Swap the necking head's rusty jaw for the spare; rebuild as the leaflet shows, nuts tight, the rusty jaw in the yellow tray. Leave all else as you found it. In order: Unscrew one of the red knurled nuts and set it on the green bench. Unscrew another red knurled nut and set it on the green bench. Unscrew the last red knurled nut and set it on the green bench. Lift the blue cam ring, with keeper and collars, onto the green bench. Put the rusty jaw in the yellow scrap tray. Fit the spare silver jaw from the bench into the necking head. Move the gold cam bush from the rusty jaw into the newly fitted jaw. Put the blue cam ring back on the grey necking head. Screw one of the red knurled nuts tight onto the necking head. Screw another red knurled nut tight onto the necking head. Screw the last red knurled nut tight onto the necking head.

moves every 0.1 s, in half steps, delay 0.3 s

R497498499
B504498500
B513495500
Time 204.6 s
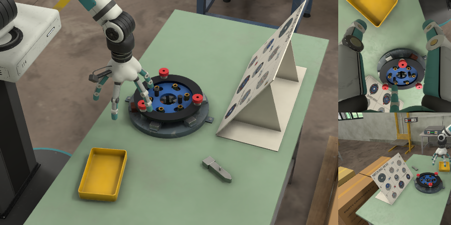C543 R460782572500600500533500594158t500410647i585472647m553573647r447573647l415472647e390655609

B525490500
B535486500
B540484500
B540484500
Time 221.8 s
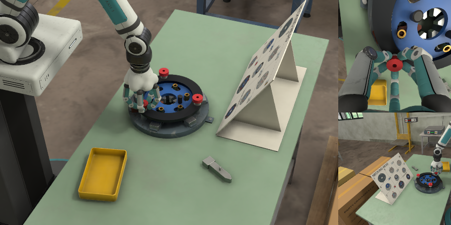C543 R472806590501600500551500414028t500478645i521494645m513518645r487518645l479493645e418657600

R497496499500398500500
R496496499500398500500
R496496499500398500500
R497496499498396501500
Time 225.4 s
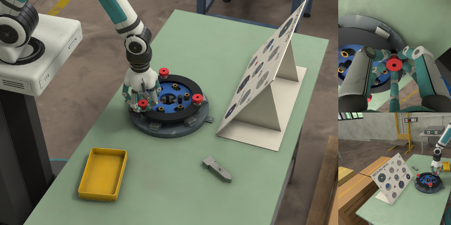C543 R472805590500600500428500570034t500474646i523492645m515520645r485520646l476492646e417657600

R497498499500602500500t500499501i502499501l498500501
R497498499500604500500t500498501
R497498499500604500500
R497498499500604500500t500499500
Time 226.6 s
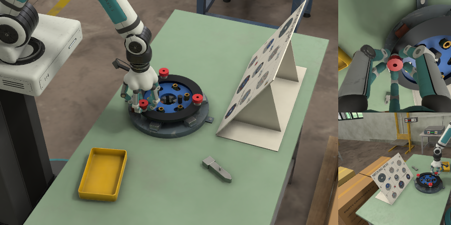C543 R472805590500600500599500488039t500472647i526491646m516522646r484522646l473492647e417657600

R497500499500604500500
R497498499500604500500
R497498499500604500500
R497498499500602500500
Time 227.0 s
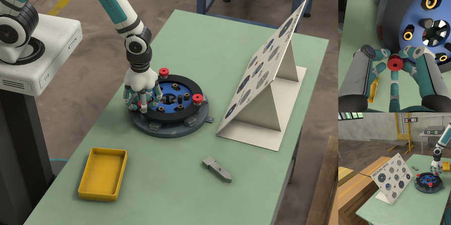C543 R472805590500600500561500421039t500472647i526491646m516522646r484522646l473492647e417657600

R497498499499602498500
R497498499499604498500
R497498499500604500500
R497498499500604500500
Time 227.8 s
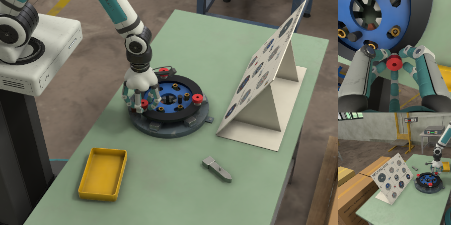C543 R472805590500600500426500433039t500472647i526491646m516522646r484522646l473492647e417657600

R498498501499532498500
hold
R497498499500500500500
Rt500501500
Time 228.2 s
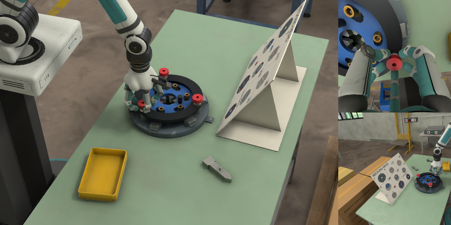C543 R472805590500600500400500500039t500472647i526491646m516522646r484522646l473492647e417657600

Rt500504500i497501500m498497500r502497500l504501500
R497498499500498500500t500508500i494502500m496494500r504494500l507502500
R497498499500470500500t500505500i491503500l510503500
R497498499500428500500t500500499i496501500m497496500r503496500l505502500
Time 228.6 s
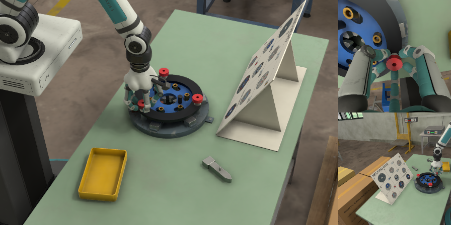C543 R472805590500600500400500500039t500472647i526491646m516522646r484522646l473492647e417657600

R497500499500404500500t500503499i499500500m499499499r501499499l502501499
R497500499500400500500t500508497i494502497m495494496r505494496l507502496
R497500499500398500500t500512495i488504493m492489493r508490493l513504492
R497500499500398500500t500513494i485505492m490486492r510487492l516505491
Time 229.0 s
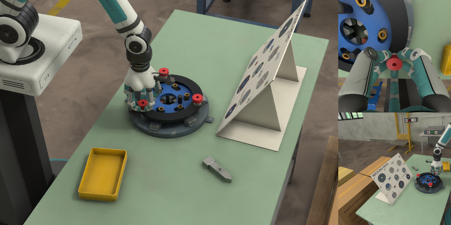C543 R472805590500600500403500474031t500476647i522493647m514518647r486518647l478493648e417657600

R496498499502398499500
R496498499502398499500
R497498499500398500500
R496498499500398500500
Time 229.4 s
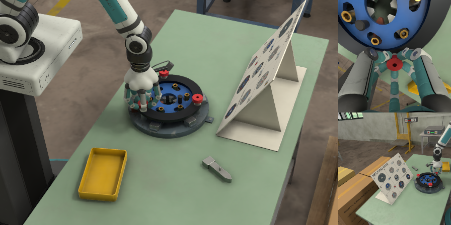C543 R472805590500600500458500409028t500478647i521494646m513518647r487517646l479493646e417657601

R496498499500398500500
R497498499500398500500
R497498499500398500500
R496498499500398500500
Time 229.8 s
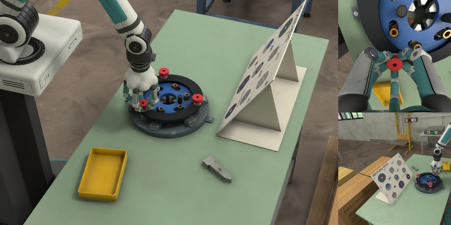C543 R472805590500600500535500406028t500478647i521494646m513518647r487518646l480493646e417657600

R496498499500396500500
R497498499500396500500
R497498499500398500500i485503493l514505493
R496498499500398500500
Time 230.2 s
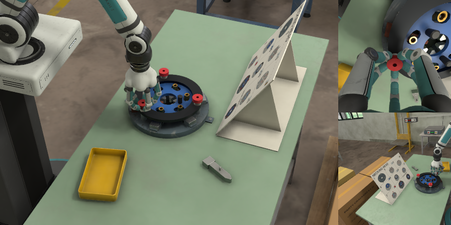C543 R472805590500600500591500458028t500478647i521494646m513518647r487518646l479494646e417657601

R496498499500398500500
R497498499500398500500
R497498499500398500500
R497498499500398500500
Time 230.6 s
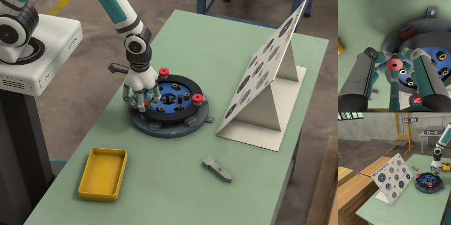C543 R472805590500600500597500526028t500478647i521494646m513518647r487518647l479494646e417657600

R497498499500398500500
R496498499500398500500
R496498499500398500500m490487491r510487492l515504492
R497498499500398500500
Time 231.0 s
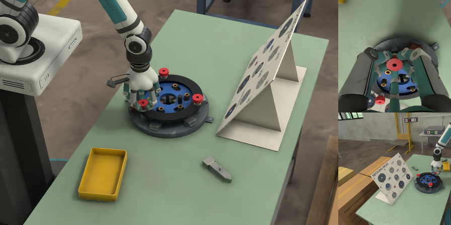C543 R472805590500600500541500591028t500478647i520493646m513518647r487518647l479494647e417657600

R497498499499398498500
R497498499499398498500
R497498499500398500500
R497498499500398500500
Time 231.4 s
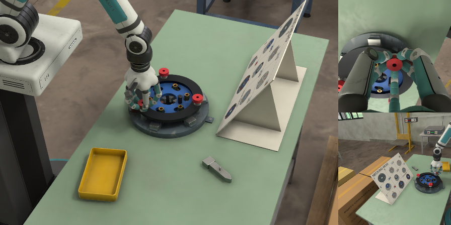C543 R472805590500600500465500594028t500478647i520493646m513518646r487518647l479494647e417657600

R496498499500424500500
R496498499500466500500
hold
hold
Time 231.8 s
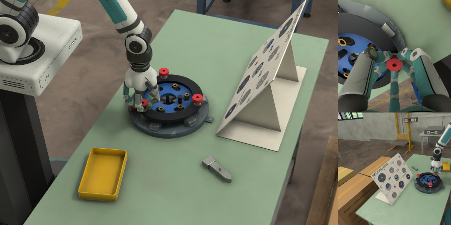C543 R472805590500600500413500550028t500478647i520493646m513517646r487518647l479494647e417657600

Rt500508497i490503495m493491495r507491495l511503495
R497498499500504500500t500502499i497501499m498497499r502497499l503501499
R497498499500506500500t500499500i501500500m500501500r500501500l499500500
Rm500501500
R497500499500504500500t500500499m500501499r500501499
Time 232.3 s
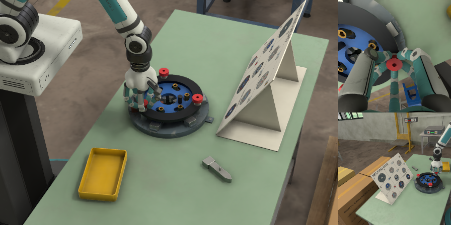C543 R472805590500600500407500536028t500477647i520493646m513517646r487517647l479493647e417657601

R497498499500512500500t500499499i501500499m500501499r499501499l499500499
R497498499500546500500t500497500i503499500m502503500r498503500l497499500
R497498499500584500500t500495500i505499500m503504500r497504500l495498500
R497498499500600500500t500497500i504499500m502503500r498503500l497498500
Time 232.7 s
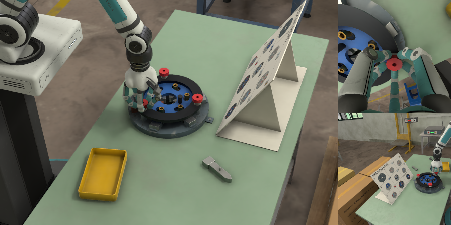C543 R472805590500600500408500539032t500476647i522493647m514519647r486519647l477493647e417657601

R497498499500602500500
R497498499500602500500
R497498499500602500500
R497498499500604500500
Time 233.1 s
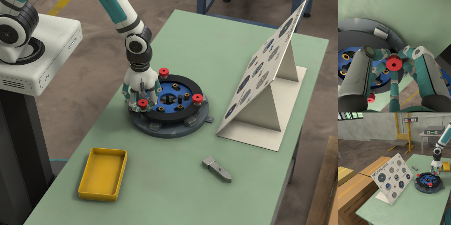C543 R472805590500600500441500581040t500471647i526492646m516522646r484522646l473492647e417657601

R497498499500604500500
R497498499500602500500
R497500499500602500500
R497500499500602500500
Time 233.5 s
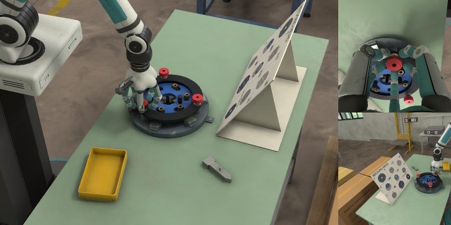C543 R472805590500600500506500600040t500471647i527491646m516522646r483523646l473491647e417657600

R497498499500602500500
R497498499500604500500
R497498499500604500500
R497498499500602500500
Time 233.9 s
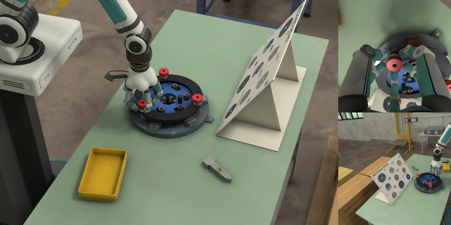C543 R472805590500600500581500558040t500471647i527491646m516522646r483523646l473491647e417657600

R497498499500602500500
R497498499500604500500
R497498499500604500500
R499498498500602500500
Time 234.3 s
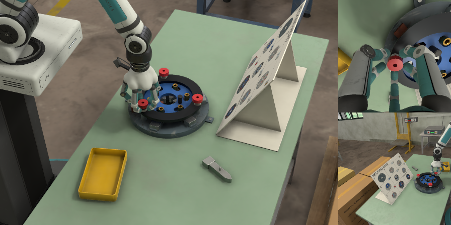C543 R472805590500600500598500483040t500471647i527491646m516522646r483523646l473491647e417657600

R499498498500602500500
R497498499500602500500
R497498499499602498500
R497498499499604498500
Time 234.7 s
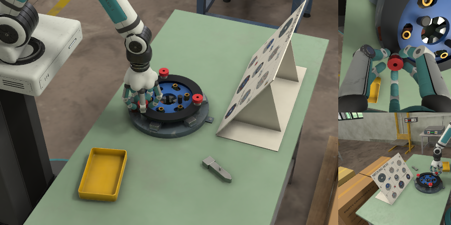C543 R472805590500600500557500418040t500471647i527491646m516522646r483523646l473491647e417657600

R498498501500604500500
R498500501500602500500
R497500499500602500500
R496498499500602500500
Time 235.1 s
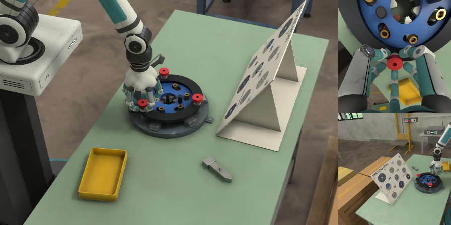C543 R472805590500600500491500400040t500471647i527491646m516522646r483523646l473491647e417657601

R497498499500604500500
R497498499500602500500
R497498499500574500500
R497498499499534498500
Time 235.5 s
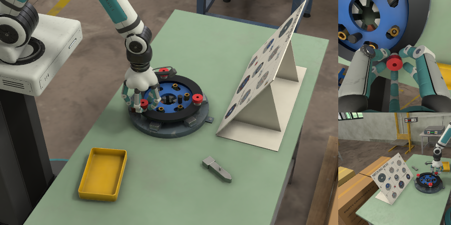C543 R472805590500600500417500444040t500471647i527491646m516522646r483523646l473491647e417657601

hold
hold
hold
hold
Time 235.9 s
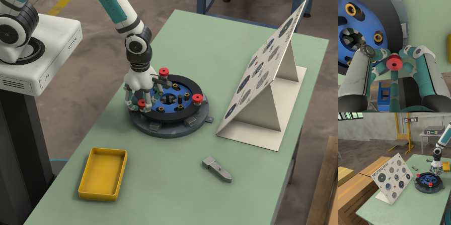C543 R472805590500600500400500495040t500471647i527491646m516522646r483523646l473491647e417657601

hold
R497500499
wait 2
Rt500501500
R497498499500498500500t500504500i497501500m498497500r502498500l504501500
R497498499500490500500t500505500i496501500r503497500l505502500
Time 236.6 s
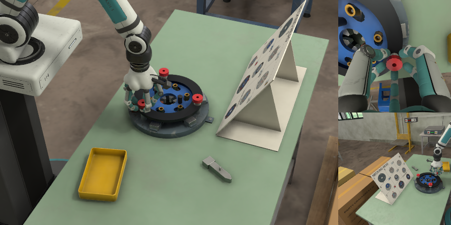C543 R472805590500600500400500495040t500471647i527491646m516522646r483523646l473491647e417657601

R497498499500454500500t500505500m498496500r503497500l505502500
R497498499500416500500t500505500i496501500m497496500r503496500l505502500
R496498499502400499500t500501499i498501500m499499500r501498500l501501499
R496498499502398499500t500504498i496501498m498497498r502497498l505502497
R496498499500396500500t500507496i492503496m495493496r504493496l509503495
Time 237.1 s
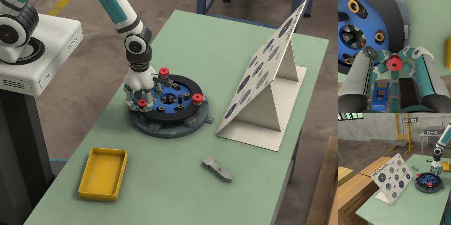C543 R472805590500600500401500487034t500475647i524492646m515520646r485521646l476492647e417657601

R497498499500396500500t500508496i490503495m494492495r505493495l510504495
R497498499500398500500
R497498499500398500500
R497496499500396500500i491502496
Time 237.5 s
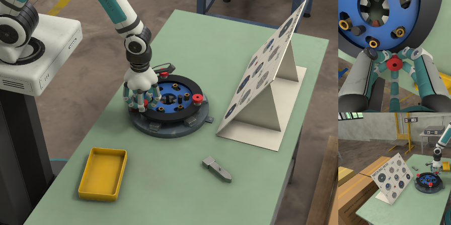C543 R472805590500600500437500422030t500477647i523493646m514518646r487519646l478493646e417657600

R497496499500396500500r504493497
R496498499500396500500
R496498499500396500500
R497496499500396500500
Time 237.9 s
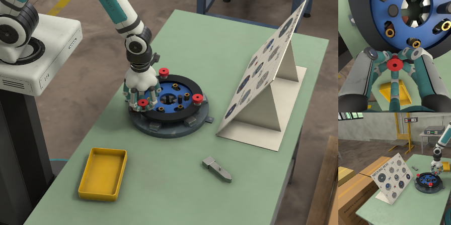C543 R472805590500600500521500402029t500478646i522493646m513518646r487518645l479493646e417657600

R497496499500396500500
R496498499500398500500
R496498499500398500500
R496496499500396500500
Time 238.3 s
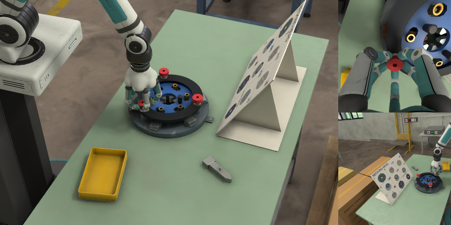C543 R472805590500600500585500447029t500478646i522493646m513518646r487519646l479493646e417657601

R496496499500396500500
R496498499500396500500
R496498499500396500500
R496496499501398502500
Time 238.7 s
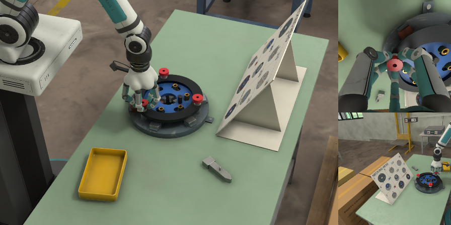C543 R472805590500600500597500523029t500478646i522494646m513519646r487519646l479493646e417657601

R496496499501398502500t500505498i491500496m496491496r506493496l509504496
R496498499500396500500
R496498499500396500500
R496498499500396500500
